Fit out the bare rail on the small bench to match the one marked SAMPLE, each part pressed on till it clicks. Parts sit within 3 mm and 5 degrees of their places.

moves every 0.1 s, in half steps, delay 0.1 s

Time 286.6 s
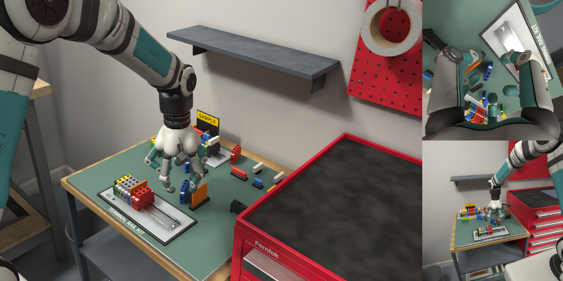C530 R491636438503600495431506572050t500455646i535489646m516522608r484522608l466489647e448520365

R622502498491508491500
R622500500493508491500
R622502500493508489500
R616502500493508489500
R604504499493508491500
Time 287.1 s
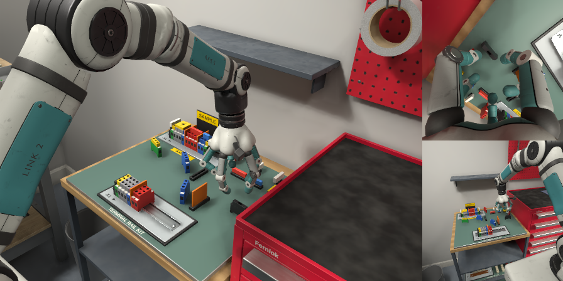C530 R524637439510599486437517576050t500455646i535489646m516522608r484522608l466489647e463532373

R580512499496506494500
R552520499498504496500
R524514498
R506504498500500498500
hold
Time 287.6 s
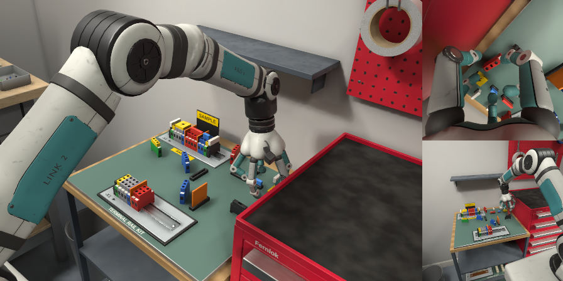C530 R537640439512598484440520577050t500455646i535489646m516522608r484522608l466489647e469539377

R498498498
hold
R500498498
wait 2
R498508498
R498518496
R500522496
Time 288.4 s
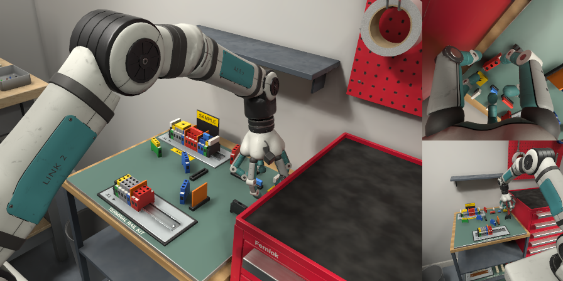C530 R536641439513598484440520577050t500455646i535489646m516522608r484522608l466489647e469539377

R500518498
R500510498
hold
R500498498
hold
Ri496501501l504501501
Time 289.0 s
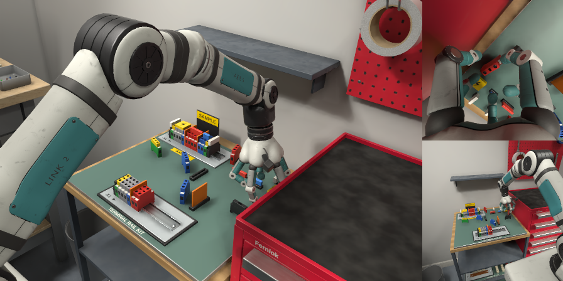C530 R536645439513598484440521577050t500455646i535489646m516522608r484522608l466489647e470540378

hold
Ri496501501l504501501
Ri496502501l504501501
Ri496502500l504502500
Ri495502500l505502500
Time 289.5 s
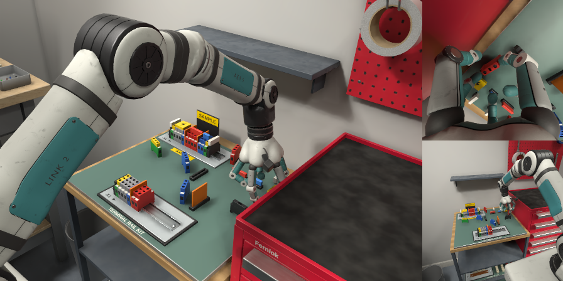C530 R536645439513598484440521577050t500455646i530490648m516522608r484522608l470490648e470540378

Ri494502499l506502499
Ri494502499l506502499
Ri493502498l506502498
Ri493501498l507502498
Ri492501497l508501497
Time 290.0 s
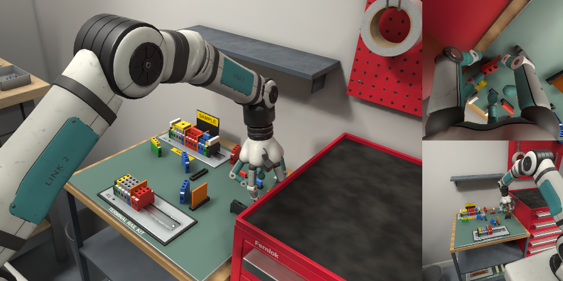C530 R536645439513598484440521577050t500455646i525493648m516522608r484522608l475493648e470540378

Ri491500497l509500497
Ri490500496l510500496
R498496498l510499496
R492476497i490500496l510499496
R480452497500498500500
R454430495500496500500
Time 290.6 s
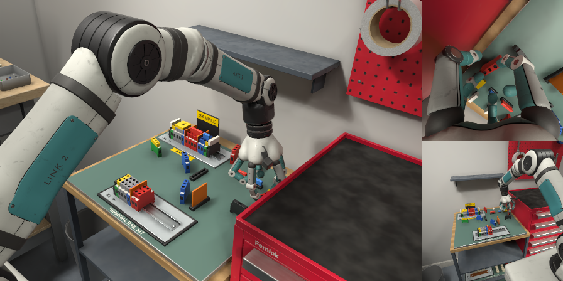C530 R535642439513598484440521577050t500455646i525492648m516522608r484522608l475491648e470540377

R426424493500494500500
R404436492500494500500
R392456491500492500500
R384474492500492500500
R382486492500492502500
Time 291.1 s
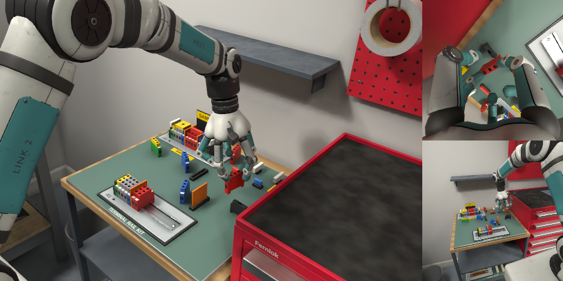C530 R513627438514598485435521573050t500455646i525492648m516522608r484522608l475491648e456525369

R380494490498492502500
R380496490498492502500
R382502490500492502500
R386514490500492502500
R398534493500492502500
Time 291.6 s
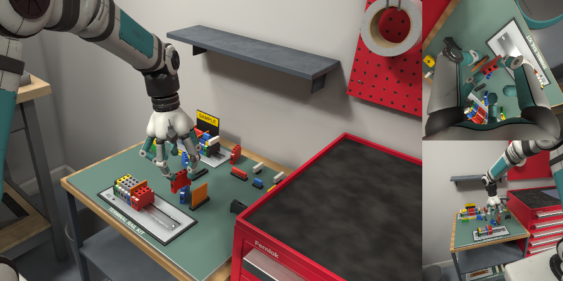C530 R481627435515598486430521568050t500455646i525492648m516522608r484522608l475491648e441517361

R416548496500494502500
R446552500
R472546504500498500500
R490526501
R496508498
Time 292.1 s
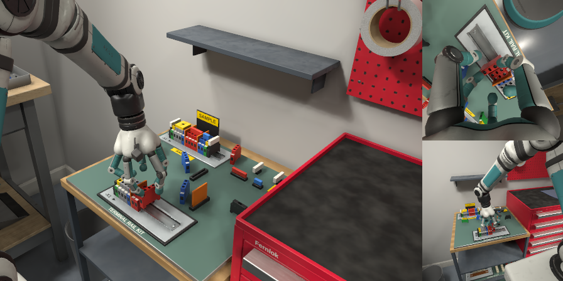C530 R465639436516598485427522565050t500455646i525492648m516522608r484522608l475491648e436517364

hold
hold
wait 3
R498504502502498502500
R494510506504496504500
R496514504
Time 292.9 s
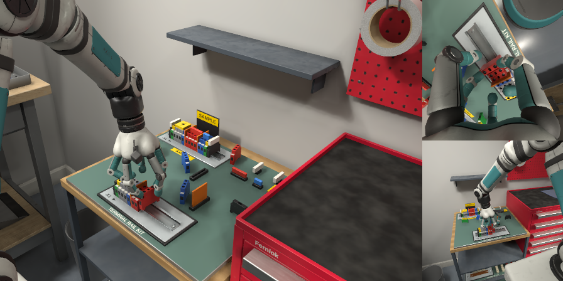C530 R464640436515598486427521565050t500455646i525492648m516522608r484522608l475491648e436517365

R498514498
R500514498
R500514498
R500516498
R500522496i494500498
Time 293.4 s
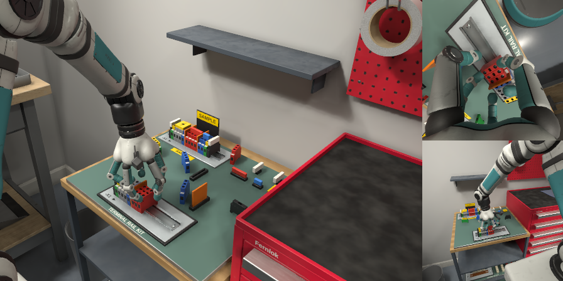C530 R464643437514598487426519564050t500455646i525492647m516522608r484522608l476491647e436519367

R500530496l506500498
R500532496
R502516494
R502500494
R502490494i496501500
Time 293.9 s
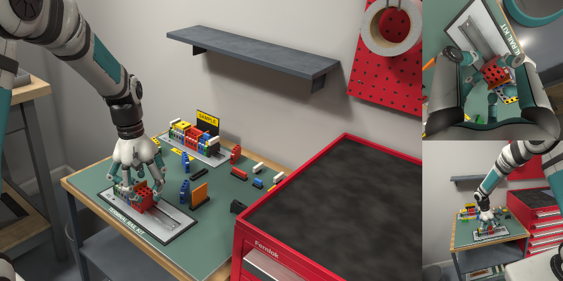C530 R463644437515598487426519564050t500455646i525490646m516522608r484522608l476490646e436519368

R502480494
R505472492
R505470492
R504482494
R502492496
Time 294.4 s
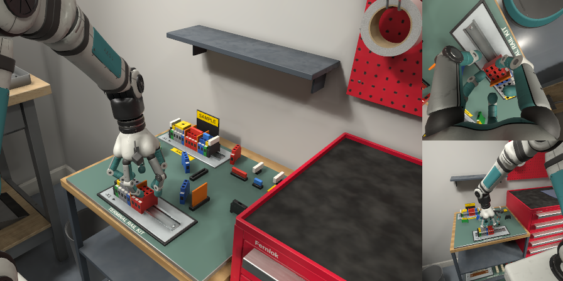C530 R464639436514598487426519564050t500455646i522491647m516522608r484522608l481491645e436517364

hold
hold
hold
Rt500485501i499502500l497502501
hold
Rt500485500
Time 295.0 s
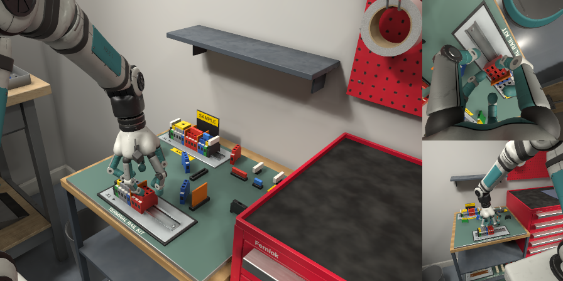C530 R464639436514598487426519564057t500444647i521493646m516522608r484522608l480493646e436517364

Rt500485499
Rt500485498
Rt500485498
Rt500485497
Rt500485496
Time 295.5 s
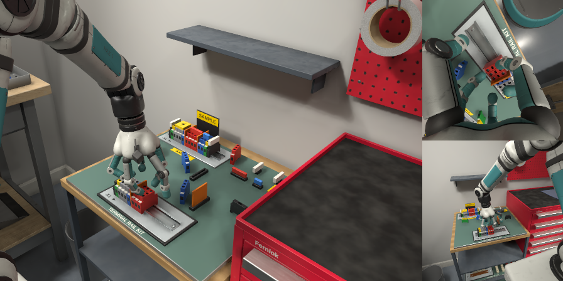C530 R464639436514598487426519564071t500424645i521493646m516522608r484522608l479493646e436517364

Rt500485495
Rt500487495
Rt500490496
Rt500493498
R502496500t500489496
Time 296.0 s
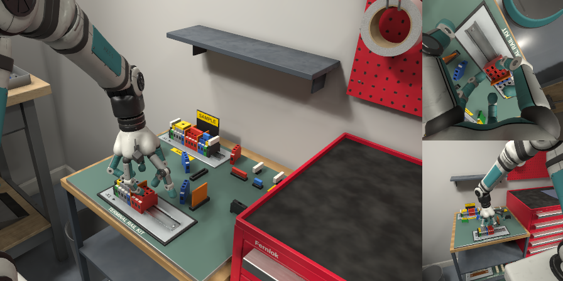C530 R464639436514598487426519564085t500403639i521493646m516522608r484522608l479493646e436517364

R513480511504508498500t500490496
R528464524508518499500t500490495
R551458546516532497500t500491495
R570464565522544495500t500491495
R583476576526552496500t500491494
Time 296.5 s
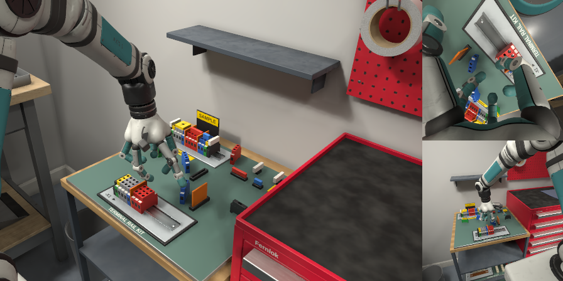C530 R472632444514599493438514577094t500389633i521493646m516522608r484522608l479493646e438517364

R587486580526554498500t500491494
R587494582528554500500t500492494
R587498582528554502500t500496496
R587498580528554504500t500500499
R589500582530554504500
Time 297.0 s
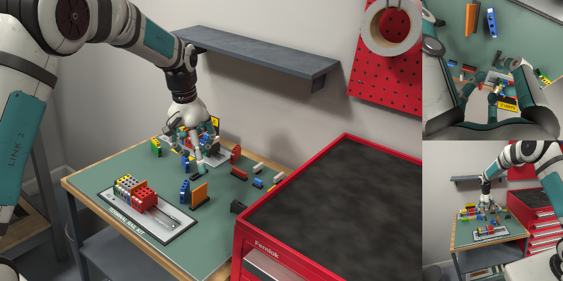C530 R497630469514598511489491599101t500378625i521493646m516522608r484522608l479493646e450528376

R589506582530554506500t500499499
R585514580530552508500
R579528573527548510500
R568538565523542510500
R549542545518530507500
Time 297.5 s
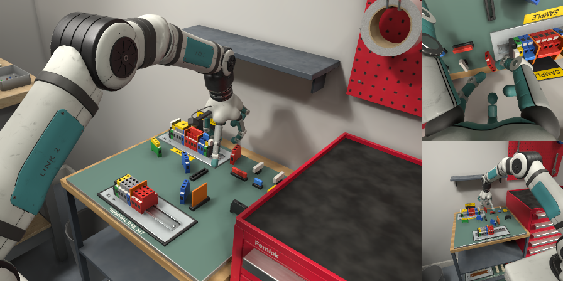C530 R517634489515596525531471590102t500377625i521493646m516522608r484522608l479493646e460542386

R530536528512520503500
R513520511508510501500
hold
hold
R500498498
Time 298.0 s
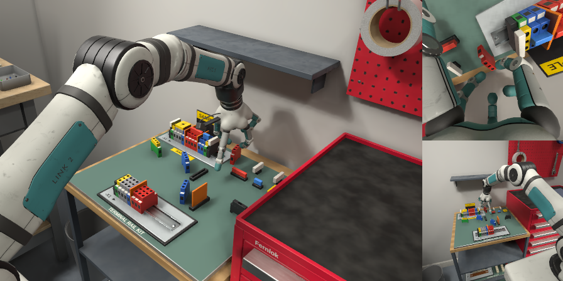C530 R523640495516594530544466583102t500377625i521493646m516522608r484522608l479493646e464551391

hold
hold
hold
R500506496t500497497
R500516496
R500522496
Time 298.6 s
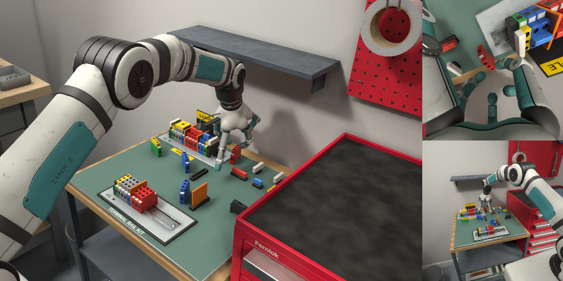C530 R523641495516594531543465583102t500376624i521493646m516522608r484522608l479493646e464551391

R502520496500502500500
hold
R500502498
hold
hold
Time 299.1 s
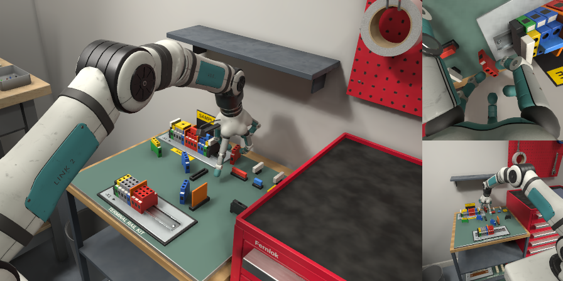C530 R523645495516594530544466583104t500374621i521493646m516522608r484522608l479493646e465553391

Ri496501500l504502500
hold
Ri496501500
Ri496502500l504501500
Ri496502500l504501500
Ri496501500l504501500
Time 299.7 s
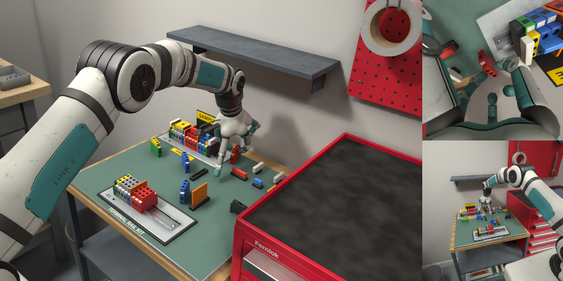C530 R523645495516594530544466583104t500374621i517494647m516522608r484522608l483495646e465553391

Ri496501500l504501500
Ri496501500l504501500
Ri496501500l504501500
hold
Ri496501499l504501500
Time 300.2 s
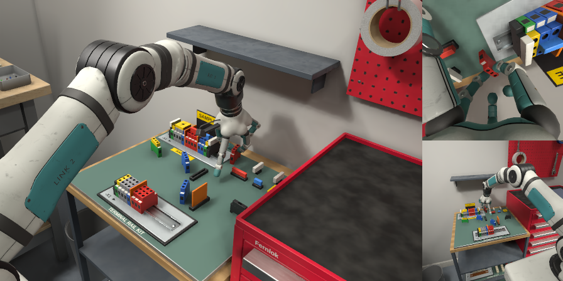C530 R523645495516594530544466583104t500374621i512496648m516522608r484522608l487496648e465553391

Ri495501498
R498498494i493501498l506500499
R489492483i492501496l508501496
R478486468i491500495l508500496
R467486458
R461492451500498500500
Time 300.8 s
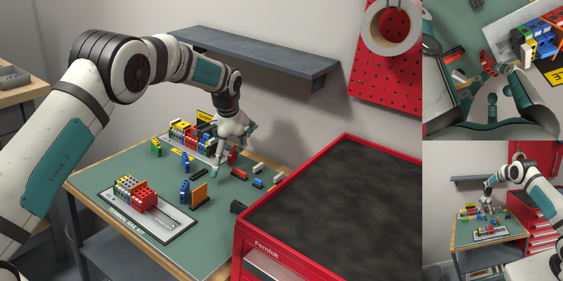C530 R519644489516594530544465583104t500374621i512497648m516522608r484522608l488497649e462545388

R459496447
R461496449
R467498456
R474502466
R487506481
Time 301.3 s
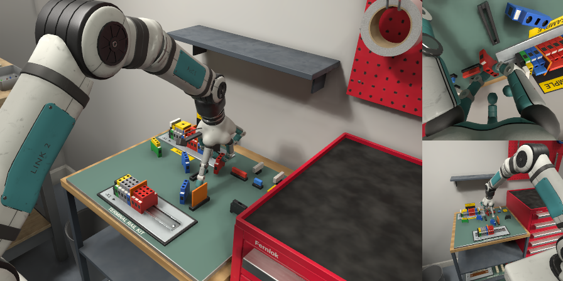C530 R510644478516594531543465583104t500374621i511496648m516522608r484522608l488497649e458536381

R497508492
hold
R500502498
Ri497501499l503500498
Ri496501498
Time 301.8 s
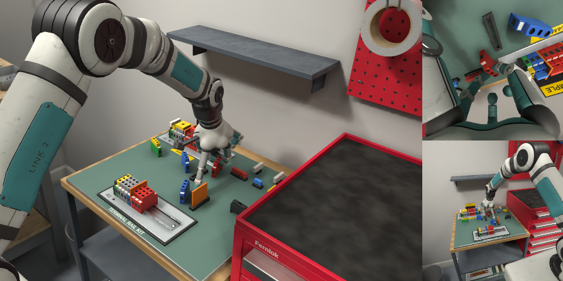C530 R509645477516594530543466583104t500374621i512496648m516522608r484522608l488497648e457534380

Ri494501497
Ri492501496l506499497
Ri504498500l496497500
Ri504498500
hold
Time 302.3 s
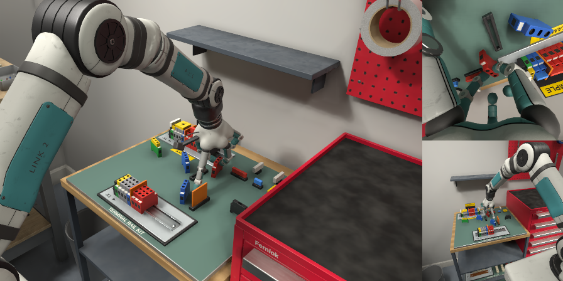C530 R509645477516594530543466583104t500374621i513496647m516522608r484522608l486496648e457535380

Ri504499500l496499500
Ri504499500l496499500
Ri504499500l496499500
Ri504499500l496499500
Ri504499500l496499500
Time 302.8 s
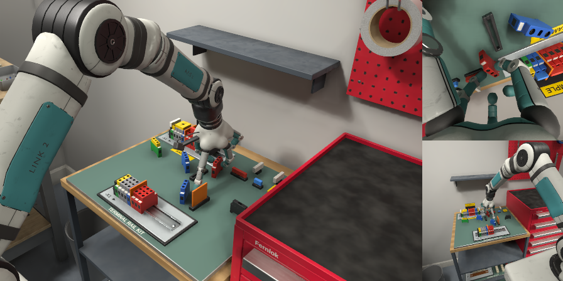C530 R509645477516594530543466583104t500374621i519494647m516522608r484522608l480493648e457535380

Ri504499500l496499500
Ri503499500l498500499
hold
Rl500500499
hold
Ri504498500l496499499
hold
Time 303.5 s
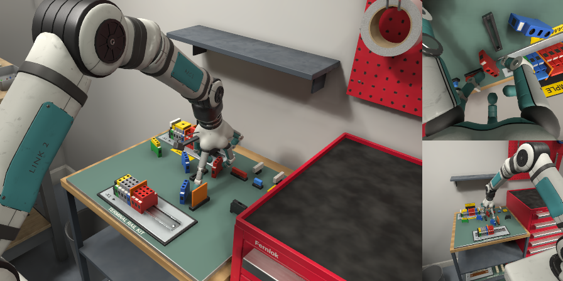C530 R509645477516594530543466583104t500374622i523493647m516522608r484522608l477493647e457535380

Ri504499499l496499499
Ri504499499l495498500
Ri504499499l494498501
Ri505498500l494498501
Ri506498501l495498501
